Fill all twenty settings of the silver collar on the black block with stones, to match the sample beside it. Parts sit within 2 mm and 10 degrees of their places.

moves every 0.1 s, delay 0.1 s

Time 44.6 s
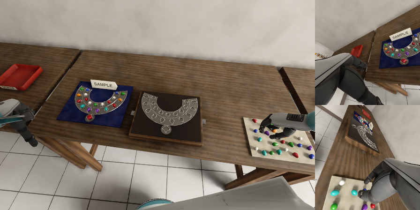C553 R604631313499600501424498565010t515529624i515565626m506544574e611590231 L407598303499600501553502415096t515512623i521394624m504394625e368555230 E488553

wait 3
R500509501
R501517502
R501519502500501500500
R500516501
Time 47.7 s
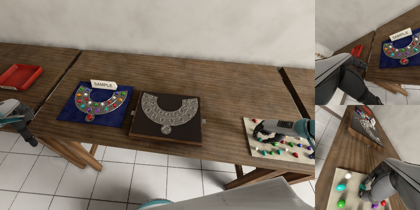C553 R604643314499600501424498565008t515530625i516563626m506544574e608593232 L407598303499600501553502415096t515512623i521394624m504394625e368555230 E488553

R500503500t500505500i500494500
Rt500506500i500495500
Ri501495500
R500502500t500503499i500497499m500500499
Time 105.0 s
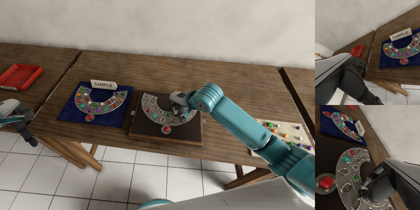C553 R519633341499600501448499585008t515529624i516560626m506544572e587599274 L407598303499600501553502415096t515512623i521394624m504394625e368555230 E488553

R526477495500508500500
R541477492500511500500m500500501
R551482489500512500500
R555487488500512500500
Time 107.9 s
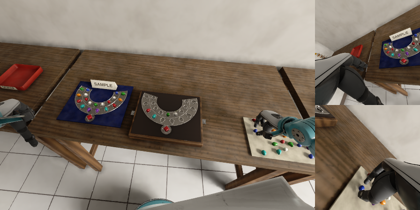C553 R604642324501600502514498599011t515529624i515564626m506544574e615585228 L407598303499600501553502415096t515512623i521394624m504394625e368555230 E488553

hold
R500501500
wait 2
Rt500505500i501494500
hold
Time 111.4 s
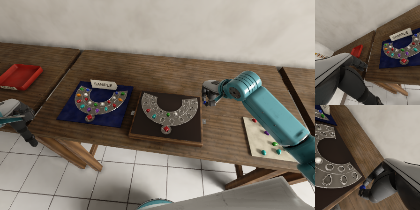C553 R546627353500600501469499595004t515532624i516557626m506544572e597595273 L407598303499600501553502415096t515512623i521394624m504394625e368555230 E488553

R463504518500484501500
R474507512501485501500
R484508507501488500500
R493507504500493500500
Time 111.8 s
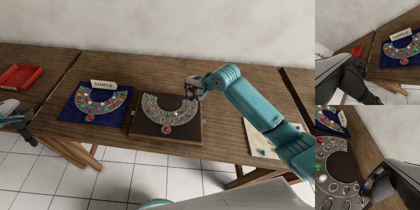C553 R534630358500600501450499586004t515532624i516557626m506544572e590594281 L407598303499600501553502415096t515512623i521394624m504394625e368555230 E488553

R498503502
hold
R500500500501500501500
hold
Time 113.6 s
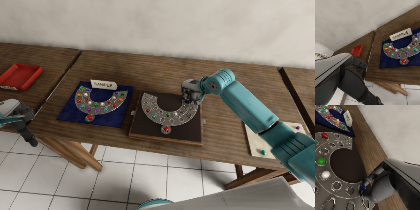C553 R533635359499600501448498585004t515532624i516557626m506544572e589595280 L407598303499600501553502415096t515512623i521394624m504394625e368555230 E488553

R500501500
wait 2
R500500500t499501500i500499500
Rt501500500i500500501
Rt500499500i500501500
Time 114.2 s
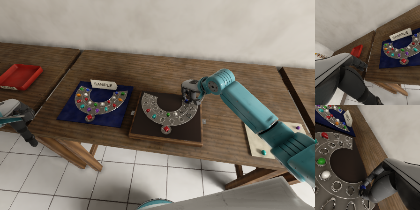C553 R533635359499600501447498585004t515531624i516558626m506544572e589595280 L407598303499600501553502415096t515512623i521394624m504394625e368555230 E488553

R500499500t500498500i500502500
R500496500t500497500i500502499
R501491500t500497500i499504500
R506486498500502500500i499506500m500500501
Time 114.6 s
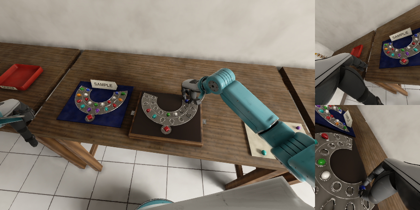C553 R533634359499600501447498585008t515529624i516560626m506544572e589595280 L407598303499600501553502415096t515512623i521394624m504394625e368555230 E488553

R513483496500505500500t501500500
R529485491500508500500t500501500m500500501
R544489487500510500500m500500501
R553495484499511500500
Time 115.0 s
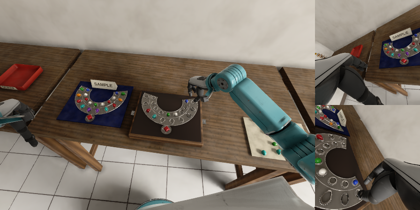C553 R545628356499600502456498590010t515529624i515564626m506544573e598593275 L407598303499600501553502415096t515512623i521394624m504394625e368555229 E488553

R555498484499511500500
R555500484500510500500
R554500484500510500500m500499500
R554500483500511500500
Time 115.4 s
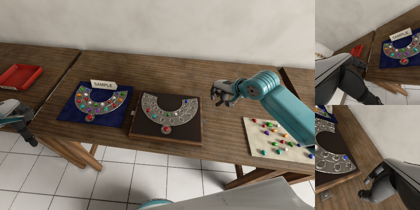C553 R568627349499600502471498596010t515529624i515564626m506544574e612587263 L407598303499600501553502415096t515512623i521394624m504394625e368555229 E488553

R554500483500511499500
R554500483499511499500
R555501484499511500500
R555501484500511500500e510490470
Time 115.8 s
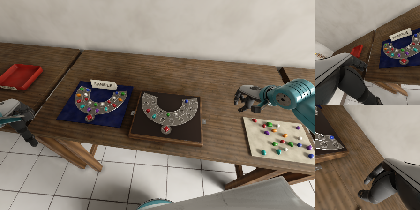C553 R590627342499600501486498599010t515529624i515564626m506543574e621579250 L407598303499600501553502415096t515512623i521394624m504394625e368555229 E488553

R555500484500511499500e506493471
R554500483500510499500e504494474
R555501483499510499500
R554504484499511500500
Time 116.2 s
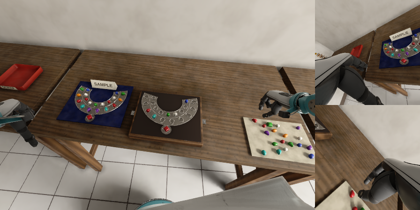C553 R613627335500600502501498600010t515529624i515564626m506543574e623576238 L407598303499600501553502415096t515512623i521394624m504394625e368555230 E488553

R551507485500510500500
R538512488500508499500
R523515493500506499500
R509511497
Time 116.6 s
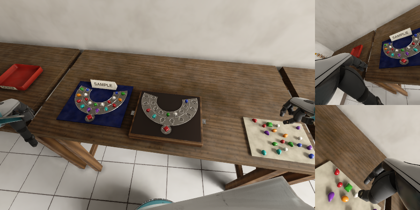C553 R630631330500600502513498599010t515529624i515564626m506543574e622576233 L407598303499600501553502415096t515512623i521394624m504394625e368555230 E488553

hold
R500500500
R500500500
hold
R500505501
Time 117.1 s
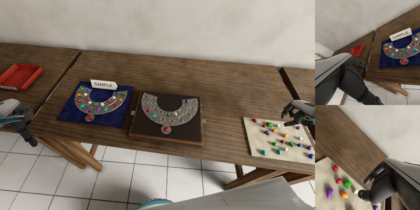C553 R630632329500600502514498599010t515529624i515564626m506543574e622577233 L407598303499600501553502415096t515512623i521394624m504394625e368555230 E488553

R501513501
R501518501
R501518500
R500515500
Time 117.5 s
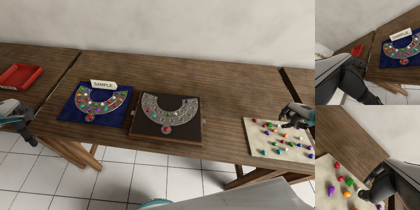C553 R631639330500600501514499599010t515529624i515564626m506543574e621579234 L407598303499600501553502415096t515512623i521394624m504394625e368555230 E488553

R500511500
R500508500
R500506500
R500504500
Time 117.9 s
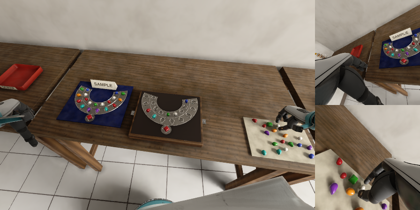C553 R631642330500600501514499599010t515529624i515564626m506543574e620580235 L407598303499600501553502415096t515512623i521394624m504394625e368555230 E488553

hold
hold
Rt500505500i501493500
hold
Rt500505500i501493500
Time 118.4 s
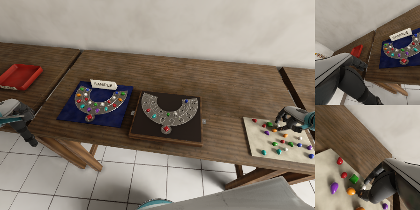C553 R631643330500600502514498599005t515532624i515561626m506543574e620580235 L407598303499600501553502415096t515512623i521394624m504394625e368555230 E488553

Rt500505500i501492499
Rt500501500i500496499
Rt500501499i500496498m500500499
hold
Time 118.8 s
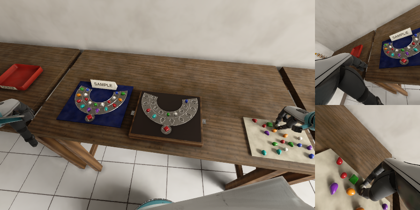C553 R631643330500600502514498599003t515533625i516558626m506543574e620580235 L407598303499600501553502415096t515512623i521394624m504394625e368555230 E488553

R500502499m500500498
R500502500
hold
R500501500
R500500500
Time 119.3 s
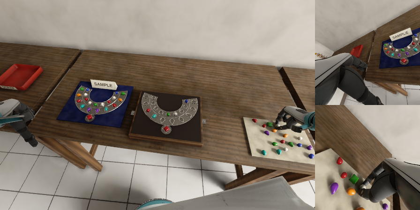C553 R631643330500600501514498599003t515533624i516558625m506543572e620580235 L407598303499600501553502415096t515512623i521394624m504394625e368555230 E488553

R500497500
R500494500
R500491500500499500500
R499487500500497500500
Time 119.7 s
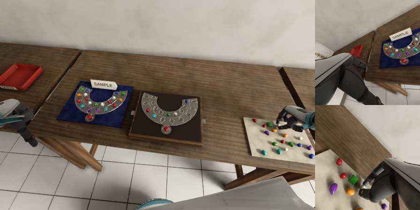C553 R631641330500600501514499599003t515532624i516557625m506543572e620579235 L407598303499600501553502415096t515512623i521394624m504394625e368555230 E488553

R497486501500495500500
R493489502500493500500
R483492504500491500500
R469494506500491500500
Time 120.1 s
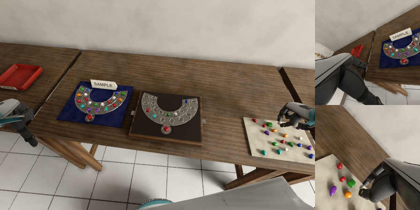C553 R627636330500600501504499600003t515532624i516557625m506543572e622576235 L407598303499600501553502415096t515512623i521394624m504394625e368555230 E488553

R457493509500491500500
R449491511500491500500
R446490512500491501500
R446490512500492501500
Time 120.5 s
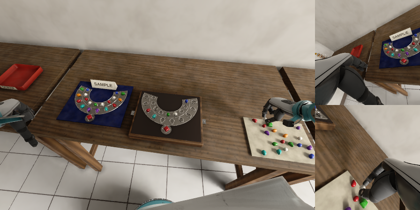C553 R607633335500600501491499600003t515532624i516557625m506543572e622578239 L407598303499600501553502415096t515512623i521394624m504394625e368555230 E488553

R446490511500492501500
R446490511500491500500
R446490512500491500500
R447491512500491500500
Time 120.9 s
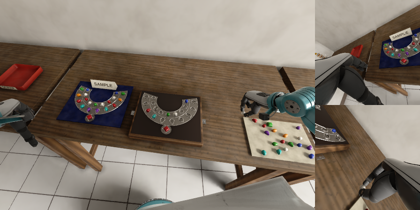C553 R585629340501600501479499598003t515532624i516557625m506543572e619581249 L407598303499600501553502415096t515512623i521394624m504394625e368555230 E488553

R446494512500491501500
R446497511500491501500
R446499511500491501500
R446500511500491501500
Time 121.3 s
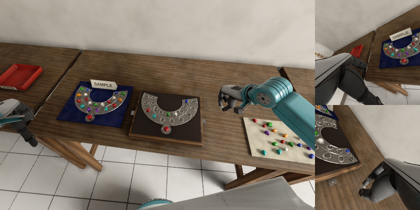C553 R562627344500600501467499594003t515532624i516557625m506543572e611588262 L407598303499600501553502415096t515512623i521394624m504394625e368555230 E488553

R446500512500491501500
R446500512501491500500
R451502510501491500500
R460504508500492500500
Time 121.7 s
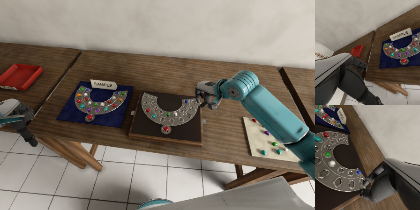C553 R540627349500600501455499589003t515532624i516557625m506543572e598594273 L407598303499600501553502415096t515512623i521394624m504394625e368555230 E488553

R472506506500493501500
R483508504500494501500
R492507501
R497504501
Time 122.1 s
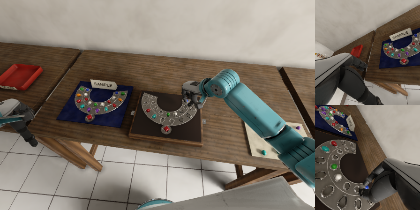C553 R532630351499600501448499585003t515532624i516557625m506543572e592595277 L407598303499600501553502415096t515512623i521394624m504394625e368555230 E488553

R499501500501499500500
R500500500
R501500500500500500500
hold
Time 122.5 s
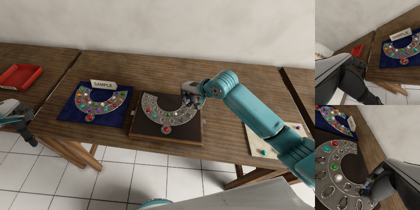C553 R532630351499600501447499585003t515532624i516557625m506543572e592595277 L407598303499600501553502415096t515512623i521394624m504394625e368555230 E488553

R500500500
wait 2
R500504500
R500508500
R500509500
R500507500
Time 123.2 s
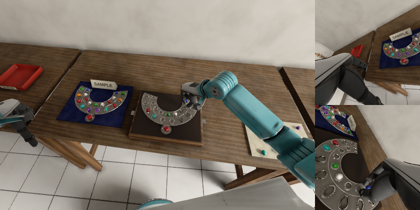C553 R532633351499600501447499585003t515532624i516557625m506543572e592596276 L407598303499600501553502415096t515512623i521394624m504394625e368555230 E488553

R500506500
R500505500
R501504500
R501503500
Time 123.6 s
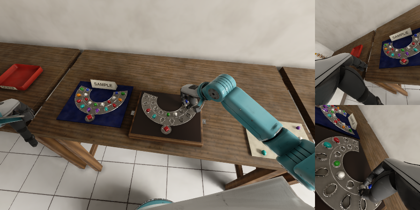C553 R531635351499600501447499585003t515532624i516557625m506543572e592596276 L407598303499600501553502415096t515512623i521394624m504394625e368555230 E488553

hold
R500501500
hold
hold
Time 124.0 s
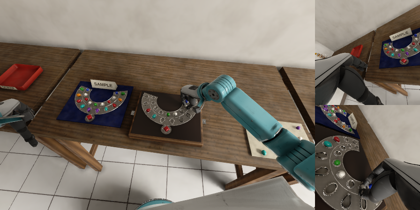C553 R532635351499600501447498585003t515532624i516557625m506543572e592596276 L407598303499600501553502415096t515512623i521394624m504394625e368555230 E488553

Rt500501500i500499500
R500500500t501500500i500500501
Rt500499500i500501500
R500499500t500498500i500502500
